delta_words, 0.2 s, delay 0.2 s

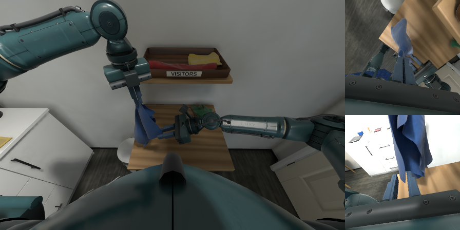R -49 411 265, -92 40 0, 0 1 100, 21. L -116 253 295, 4 100 -1, 89 -3 46, 2. Base. Head 0 48. Camera 596, 0 74 67, 100 0 0

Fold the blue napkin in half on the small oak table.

R tipaway 0 close 12 L right 0 open 1 B500500500 E501500
